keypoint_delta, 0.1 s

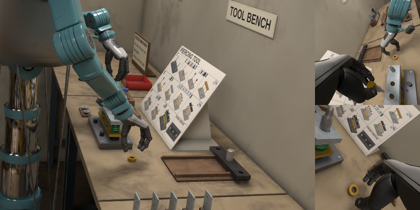R -2 644 1509, 0 100 0, 85 0 52, 42, tips 15 18 124, 24 75 125, 7 76 125. L -100 468 1728, 0 100 0, -88 0 48, 14, tips 15 -30 124, 24 -59 125, 6 -60 125. Base. Camera 1520, 4 31 95, 99 -12 0

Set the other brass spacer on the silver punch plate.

R500500500496500498503500503t500500500i500500500m500500500 L500500500512500494488500507t500488497i499504499m500508497 B500500500
